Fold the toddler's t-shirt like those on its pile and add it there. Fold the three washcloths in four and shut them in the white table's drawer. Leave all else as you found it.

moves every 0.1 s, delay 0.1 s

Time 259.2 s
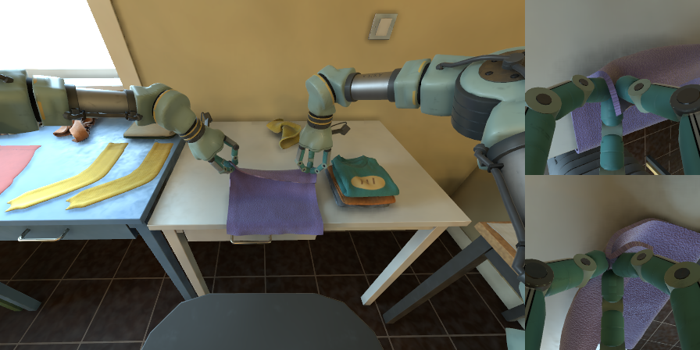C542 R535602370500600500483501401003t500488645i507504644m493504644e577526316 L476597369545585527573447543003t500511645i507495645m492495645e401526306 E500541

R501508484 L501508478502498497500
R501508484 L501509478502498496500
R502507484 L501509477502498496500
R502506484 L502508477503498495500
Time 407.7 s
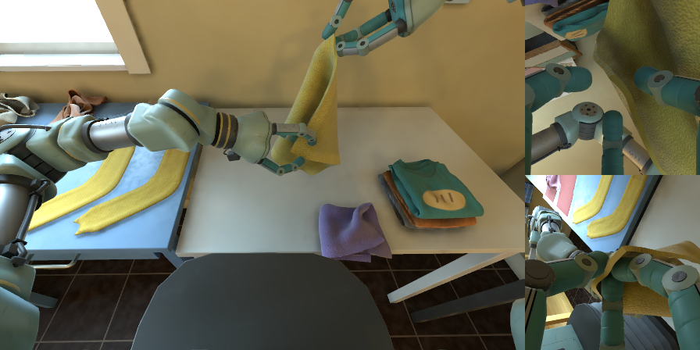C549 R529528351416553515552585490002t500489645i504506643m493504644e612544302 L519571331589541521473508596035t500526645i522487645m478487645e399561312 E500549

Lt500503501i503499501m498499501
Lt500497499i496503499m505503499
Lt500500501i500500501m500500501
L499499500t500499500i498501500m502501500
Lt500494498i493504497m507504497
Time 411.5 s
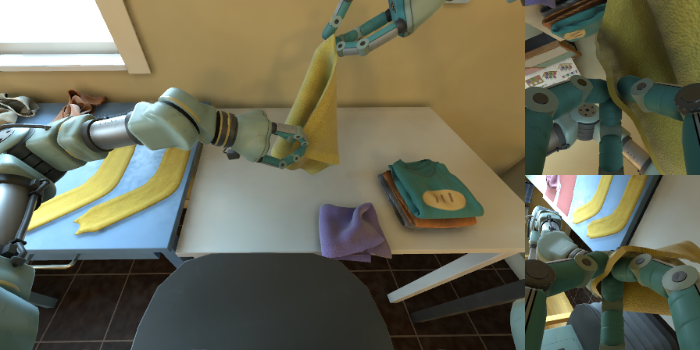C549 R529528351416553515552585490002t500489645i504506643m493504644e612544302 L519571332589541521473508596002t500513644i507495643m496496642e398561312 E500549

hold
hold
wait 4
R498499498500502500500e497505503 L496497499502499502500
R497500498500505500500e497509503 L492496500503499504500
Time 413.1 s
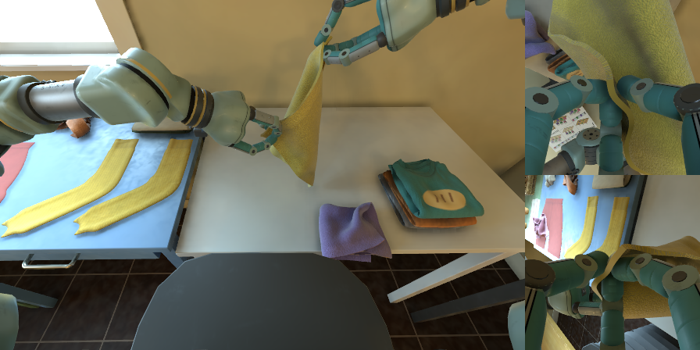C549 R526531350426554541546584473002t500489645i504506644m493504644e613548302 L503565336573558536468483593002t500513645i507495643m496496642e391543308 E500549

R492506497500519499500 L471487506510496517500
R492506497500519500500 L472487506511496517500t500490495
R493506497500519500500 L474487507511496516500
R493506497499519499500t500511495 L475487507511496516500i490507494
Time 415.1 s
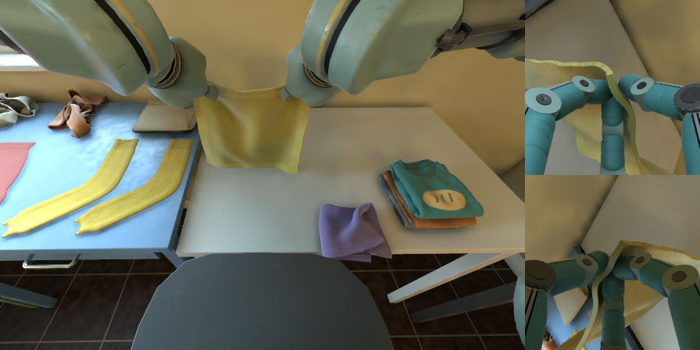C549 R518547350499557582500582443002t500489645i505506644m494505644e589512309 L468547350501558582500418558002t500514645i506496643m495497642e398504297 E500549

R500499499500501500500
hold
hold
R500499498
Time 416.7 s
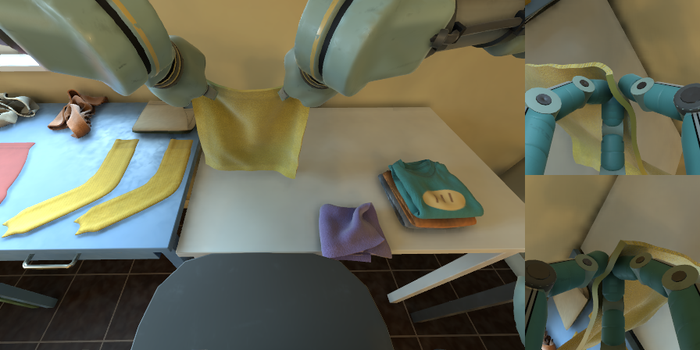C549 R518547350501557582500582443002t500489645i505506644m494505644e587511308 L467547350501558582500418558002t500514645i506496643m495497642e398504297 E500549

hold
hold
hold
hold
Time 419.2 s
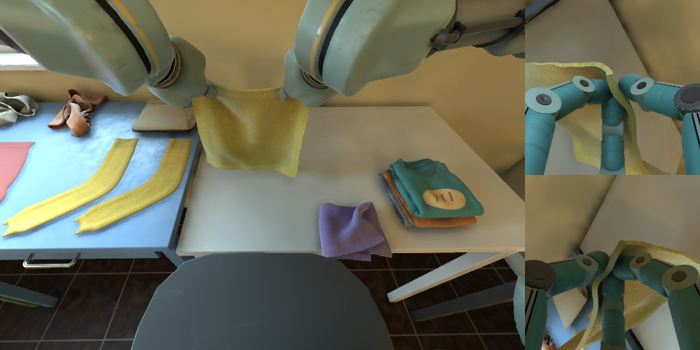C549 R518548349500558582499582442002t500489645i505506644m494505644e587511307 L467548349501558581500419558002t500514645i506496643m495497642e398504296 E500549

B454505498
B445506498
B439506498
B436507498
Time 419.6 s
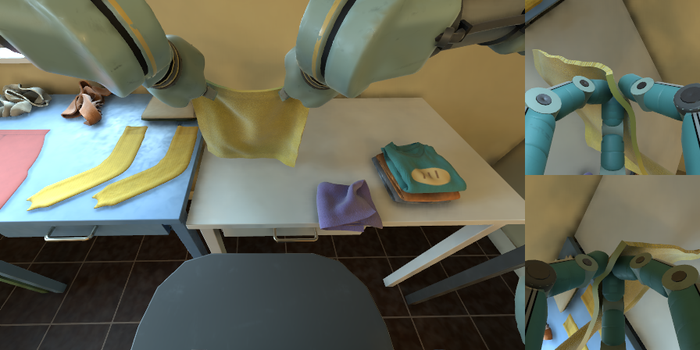C550 R519550346501557582500582443002t500489645i505506644m494505644e588513308 L468550346501557582501418557002t500514645i506496643m495497642e399507297 E500549

B437507498
B442507499
B449506499
B458504499
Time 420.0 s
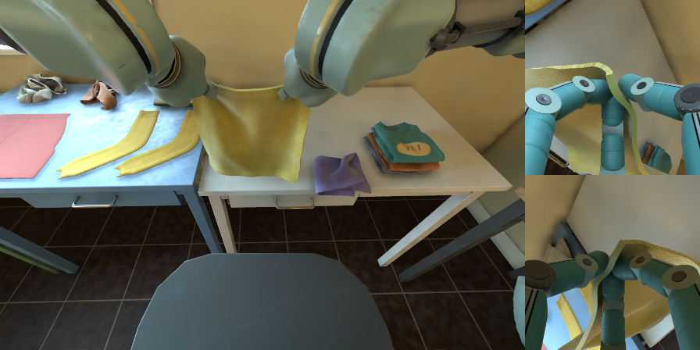C549 R519549348500557582500582443002t500489645i505506644m494505644e589513311 L468549348500557582500418557002t500514645i506496643m495497642e399506298 E500549

B470503499
B484502499
hold
hold
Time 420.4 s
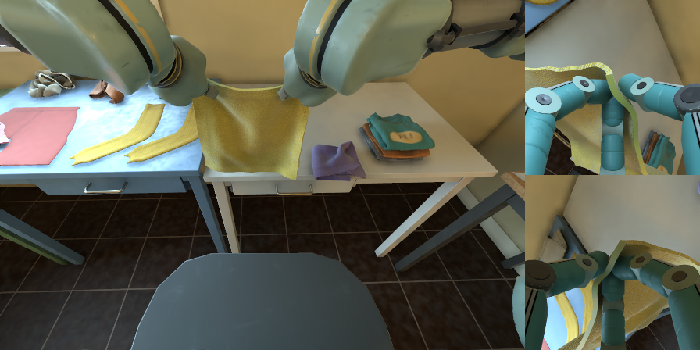C548 R518547353500557582500582443002t500489645i505506644m494505644e587512313 L467548352500557582500418557002t500514645i506496643m495497642e398505301 E500549

L501500501
hold
hold
hold
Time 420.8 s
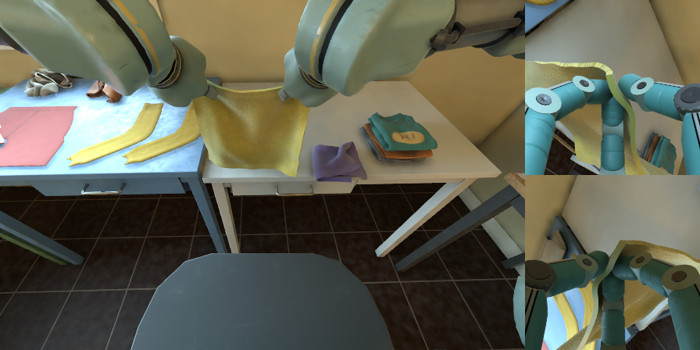C548 R519549353501557582499582443002t500489645i505506644m494505644e588513311 L468550353501558582500418558002t500514645i506496643m495497642e398506300 E500549

hold
hold
hold
hold
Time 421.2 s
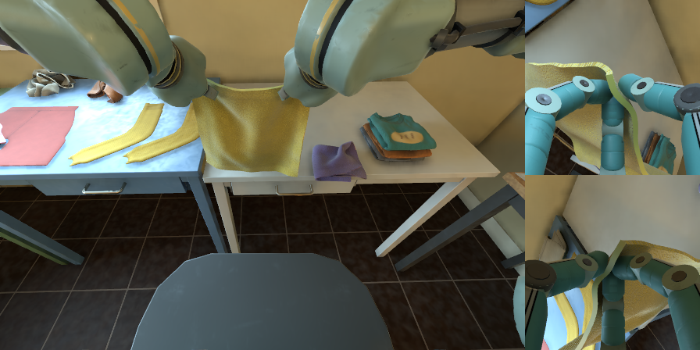C549 R518548352500557582500582443002t500489645i505506644m494505644e587512311 L467548352500558582500418558002t500514645i506496643m495497642e398505298 E500549

hold
hold
hold
hold
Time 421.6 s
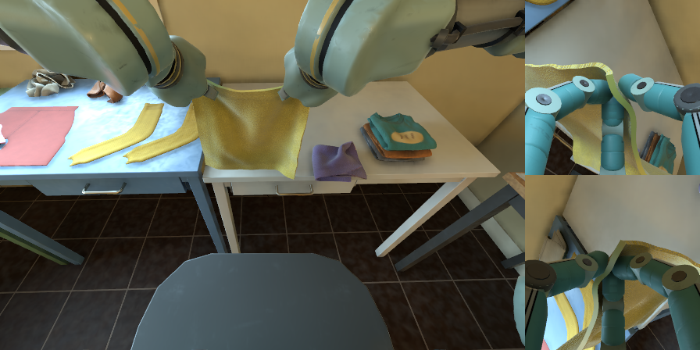C549 R522548353500557582500582443002t500489645i505506644m494505644e591512312 L472549353501558582500418558002t500514645i506496643m495497642e402505300 E500549

hold
hold
hold
hold
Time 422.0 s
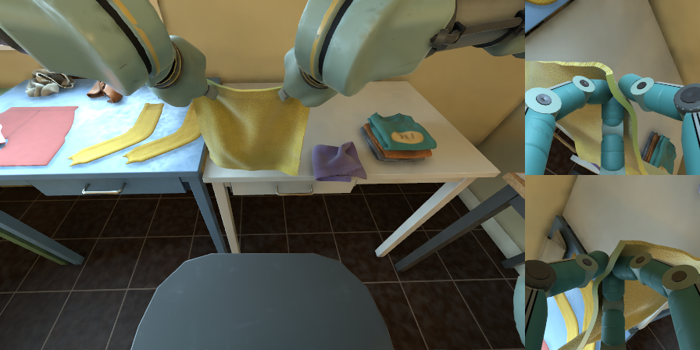C549 R522549353500557582500582443002t500489645i505506644m494505644e591512312 L472549353501558582500418558002t500514645i506496643m495497642e402505300 E500549

hold
hold
hold
hold
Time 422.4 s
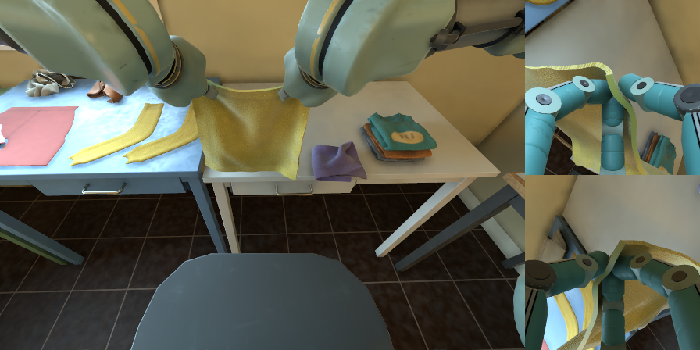C549 R522548353500557582500582443002t500489645i505506644m494505644e591512312 L472549353501558582500418558002t500514645i506496643m495497642e402505300 E500549

hold
hold
hold
hold
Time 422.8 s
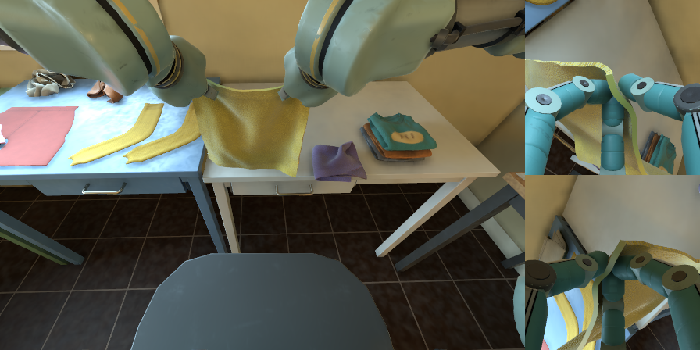C549 R522548353500557582500582443002t500489645i505506644m494505644e591512312 L472549353501558582500418558002t500514645i506496643m495497642e402505300 E500549

hold
hold
hold
hold
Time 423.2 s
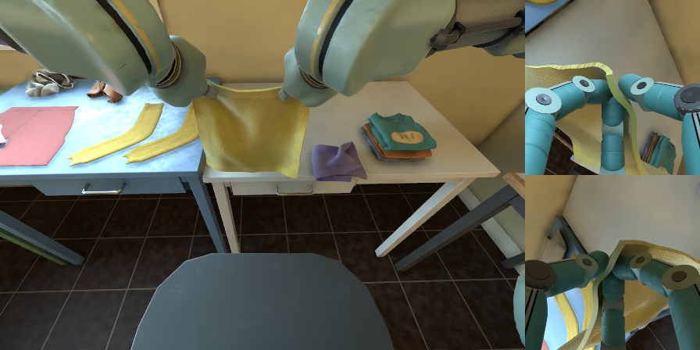C549 R522548353500557582500582443002t500489645i505506644m494505644e591512312 L472549353501558582500418558002t500514645i506496643m495497642e402505300 E500549

hold
hold
hold
hold
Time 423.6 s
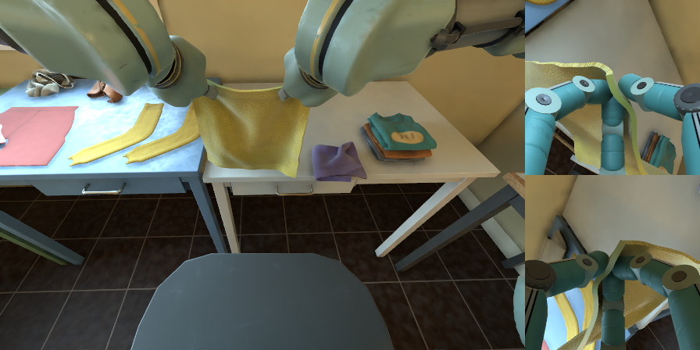C549 R522548353500557582500582443002t500489645i505506644m494505644e591512312 L472549353501558582500418558002t500514645i506496643m495497642e402505300 E500549

hold
hold
hold
hold
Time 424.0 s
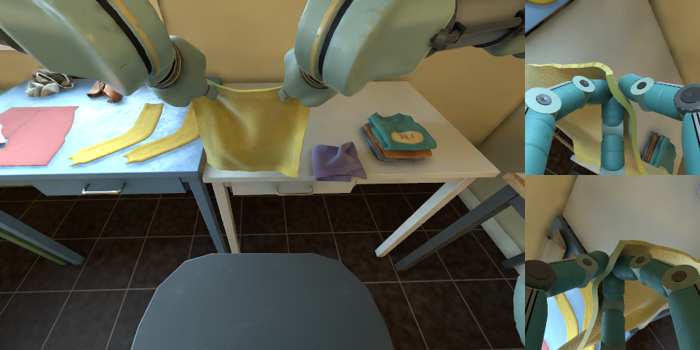C549 R522548353500557582500582443002t500489645i505506644m494505644e591512312 L472549353501558582500418558002t500514645i506496643m495497642e402505300 E500549

hold
hold
hold
hold
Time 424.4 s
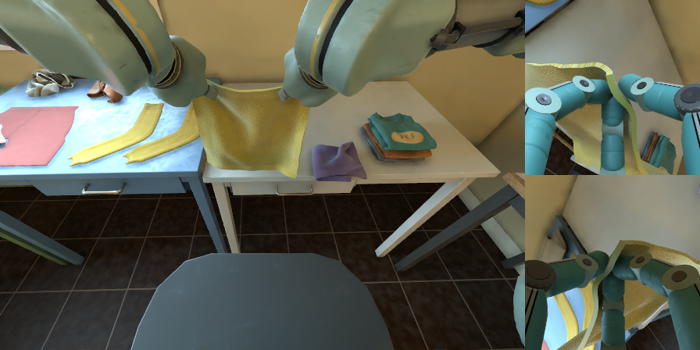C549 R522548353500557582500582443002t500489645i505506644m494505644e591512312 L472549353501558582500418558002t500514645i506496643m495497642e402505300 E500549

hold
hold
hold
hold
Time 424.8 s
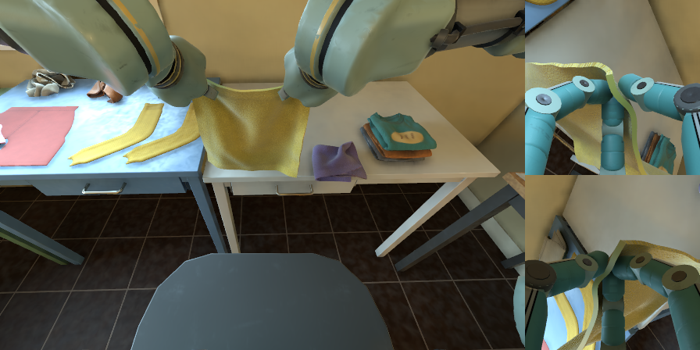C549 R522548353500557582500582443002t500489645i505506644m494505644e591512312 L472549353501558582500418558002t500514645i506496643m495497642e402505300 E500549

hold
hold
hold
hold
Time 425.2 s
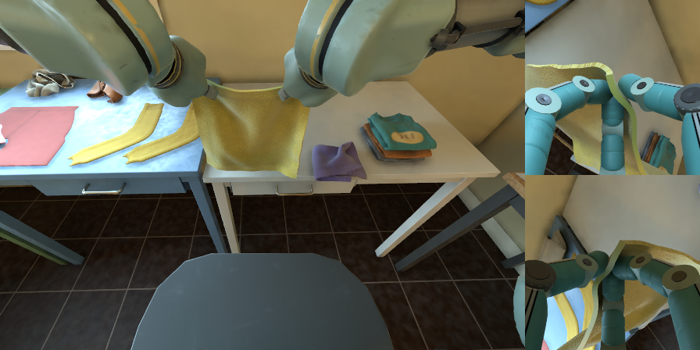C549 R522548353500557582500582443002t500489645i505506644m494505644e591512312 L472549353501558582500418558002t500514645i506496643m495497642e402505300 E500549

hold
hold
hold
hold
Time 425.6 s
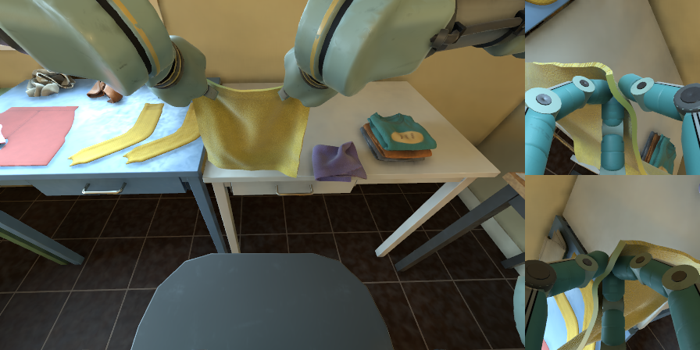C549 R522548353500557582500582443002t500489645i505506644m494505644e591512312 L472549353501558582500418558002t500514645i506496643m495497642e402505300 E500549

hold
hold
hold
hold
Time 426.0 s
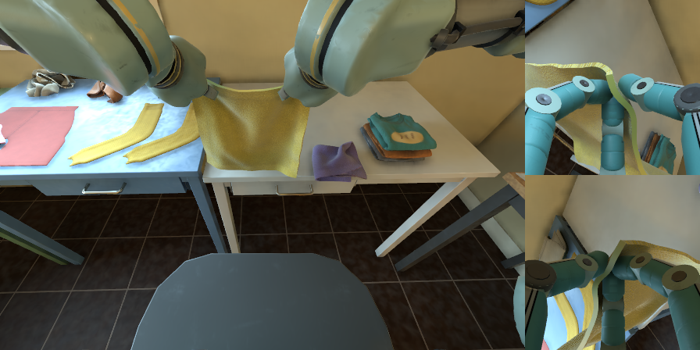C549 R522548353500557582500582443002t500489645i505506644m494505644e591512312 L472549353501558582500418558002t500514645i506496643m495497642e402505300 E500549

hold
R501501498 L501501498
R503503496 L501503496
R505506494 L502506494
R507507492 L504507492
R508510491 L505510490
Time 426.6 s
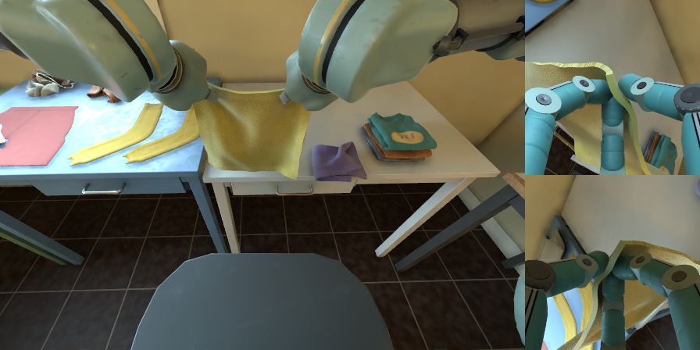C549 R523550352500557582500582443002t500489645i505506644m494505644e592513312 L472550352501558582500418558002t500514645i506496643m495497642e403505301 E500549

R510512489500499500500 L505511488500499500500
R510513489 L505513488
R509514490 L505513489
R507514492 L504514491
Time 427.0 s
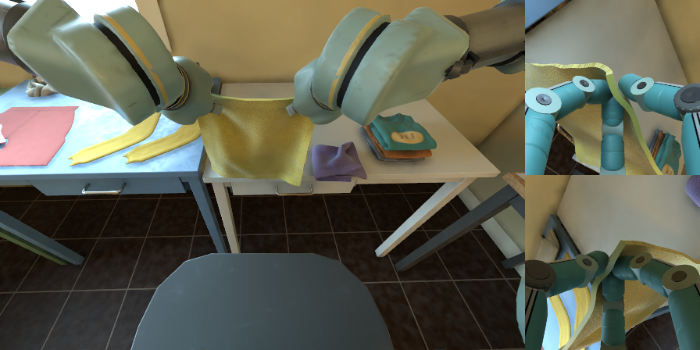C549 R526554349500557582500582443002t500489645i505506644m494505644e595514311 L474555349500558582500418558002t500514645i506496643m495497642e405505302 E500549

R505515495 L503515494
R502517497 L501517497
R501519500 L500519500
R500521502 L500520502
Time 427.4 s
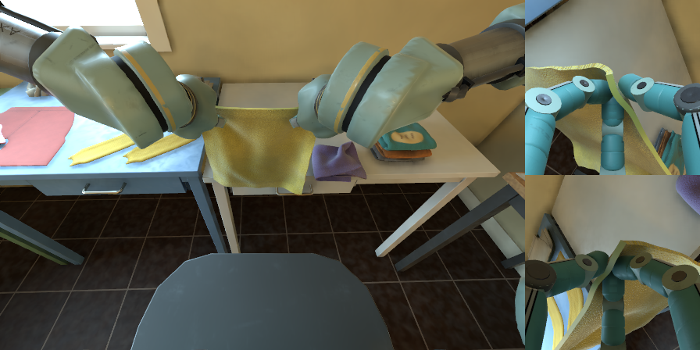C549 R524561344500557582500582443002t500489645i505506644m494505644e592517308 L471561344500558582500418558002t500514645i506496643m495497642e404506301 E500549

R500521504 L500522504
R500521505 L500521505
R500520506e501527509 L500520506
R500518507 L500518507501499500500
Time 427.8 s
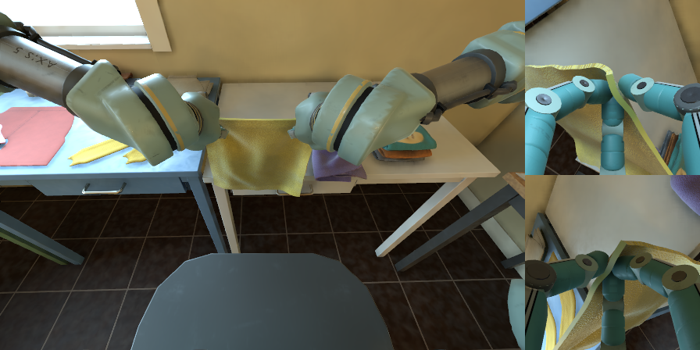C548 R524569349500557582500582443002t500489645i505506644m494505644e592523314 L471569349500558582500418558002t500514645i506496643m495497642e405511308 E500549

R500516508 L500515509
R500512512 L500512512
R500510516 L500510516
R500509520 L500509520
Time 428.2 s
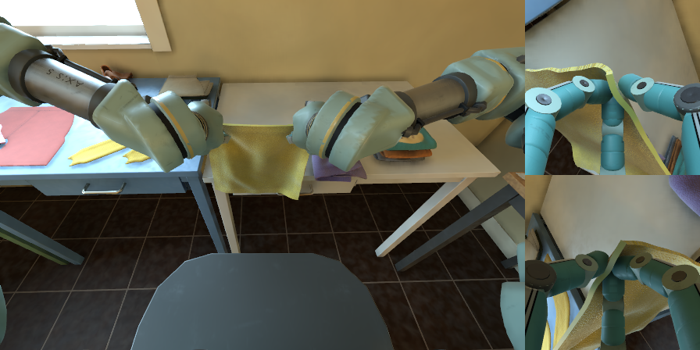C548 R524574353500557582500582443002t500489645i505506644m494505644e592531316 L471574353500557582500418557002t500514645i506496643m495497642e406517312 E500549

R499508524 L500508524
R499507527 L500507527
R500507528 L499507528
R500507528 L499507529
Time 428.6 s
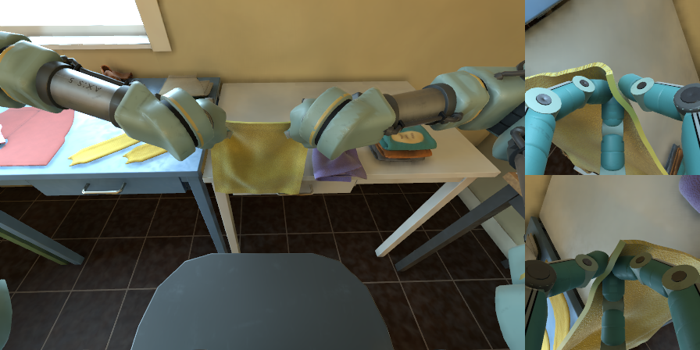C548 R524578362500557582500582443002t500489645i505506644m494505644e593538318 L471577362499557582499418557002t500514645i506496643m495497642e404523314 E500549

R500507527 L499508528
R500508526 L500508527
R500510525 L500509525
R499510524 L500510524
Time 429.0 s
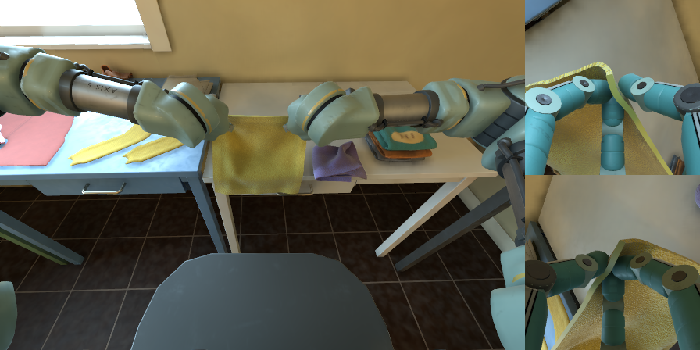C548 R524581372500557582500582443002t500489645i505506644m494505644e594544318 L470581372499557582500418557002t500514645i506496643m495497642e404529315 E500549

R499511523 L500511522
R499511522 L500511522
R500512522 L500512522
R500512521 L500512522
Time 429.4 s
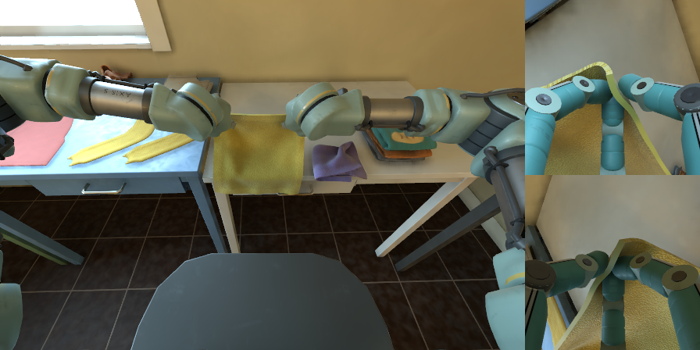C548 R524585380500557582500582443002t500489645i505506644m494505644e593549319 L470585380499557582500418557002t500514645i506496643m495497642e404534317 E500549

R500513521 L500513521
R500512520 L500511520
R500511517 L500510517
R500508513 L500507514
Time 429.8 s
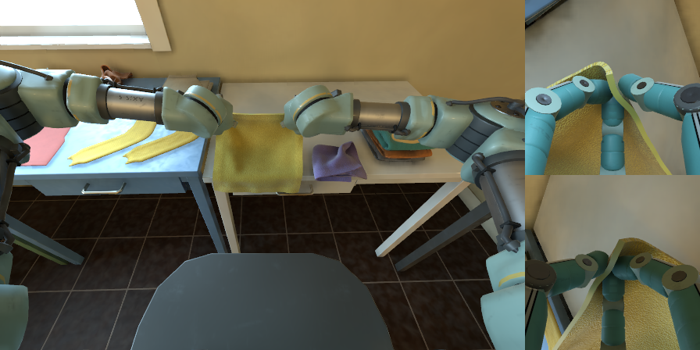C548 R524590388500557582500582443002t500489645i505506644m494505644e592553319 L470590388499557582500418557002t500514645i506496643m495497642e406538318 E500549

R500505509 L500505509
R500502505 L500502505
hold
hold
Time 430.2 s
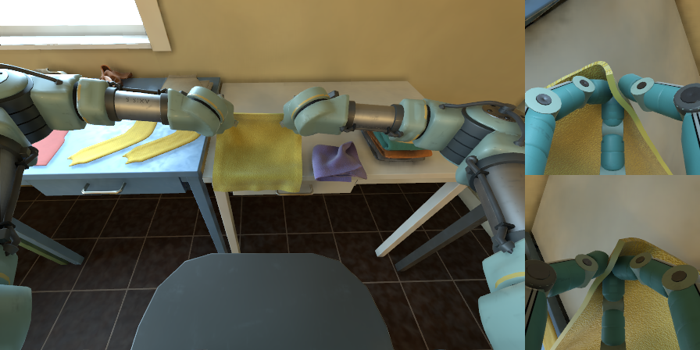C548 R524592391500557582500582443002t500489645i505506644m494505644e591556320 L470592391500557582500418557002t500514645i506496643m495497642e407541319 E500549

hold
hold
hold
hold
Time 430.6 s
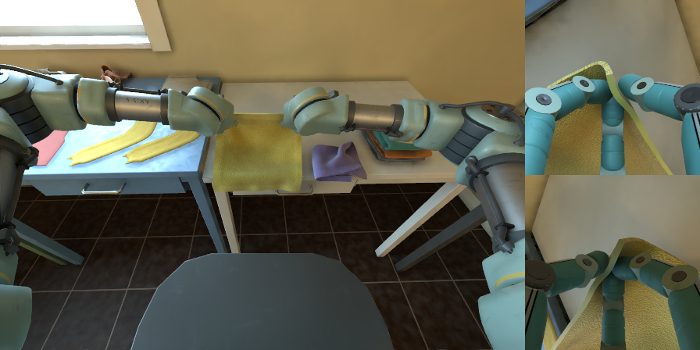C548 R524592391500557582500582443002t500489645i505506644m494505644e591556320 L471592391500557582500418557002t500514645i506496643m495497642e407541319 E500549

hold
hold
hold
hold
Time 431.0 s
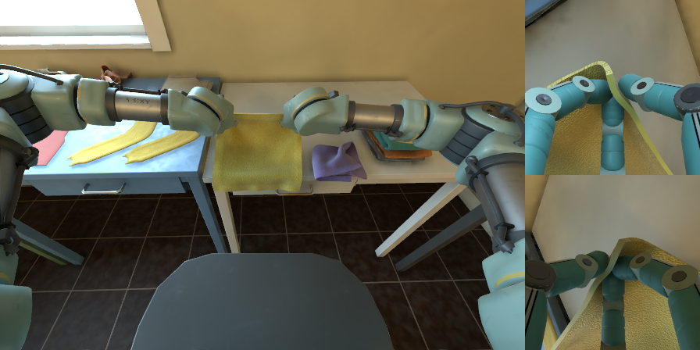C548 R524592391500557582500582443002t500489645i505506644m494505644e591556320 L471592391500557582500418557002t500514645i506496643m495497642e407541319 E500549

hold
R500499501 L500499501
R500500504 L500500504
R500501509 L500501509
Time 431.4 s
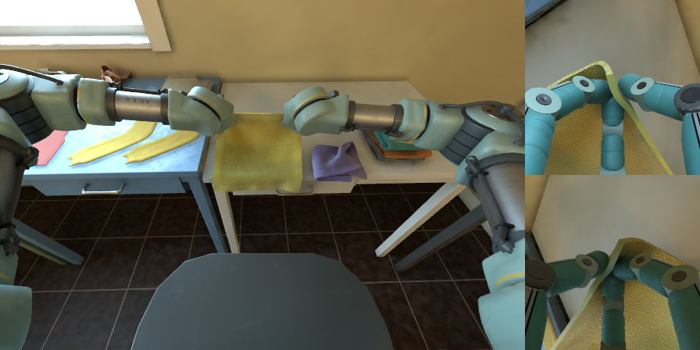C548 R524592392500557582500582443002t500489645i505506644m494505644e591556320 L470592391500557582499418557002t500514645i506496643m495497642e407541319 E500549

R500501513 L500501513
R500502516 L500502516
R500502517 L500502517
R499504513 L500504514
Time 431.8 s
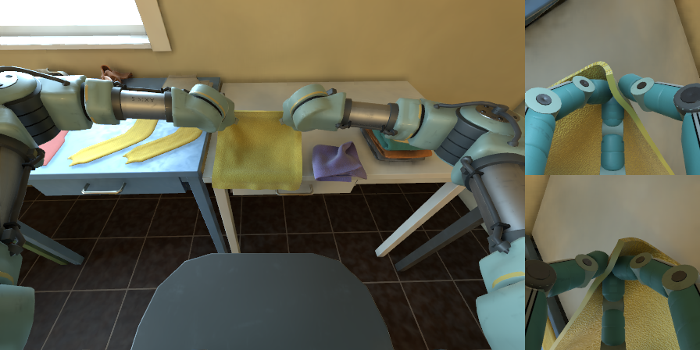C548 R524593396500557582500582443002t500489645i505506644m494505644e589556320 L470593396500557582500418557002t500514645i506496643m495497642e408542320 E500549

R499505509 L500505509
R500509502 L500509502
R500512497 L500512497
R501516493 L500516493
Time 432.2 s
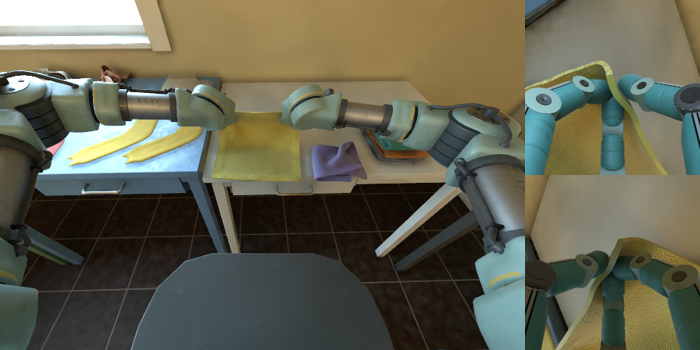C548 R524596400500557582500582443002t500489645i505506644m494505644e587558321 L470596399500557582499418557002t500514645i506496643m495497642e410544321 E500549

R500517490 L500517490
R500515489 L500515488
R500513487 L500513487
R500510484 L500509484
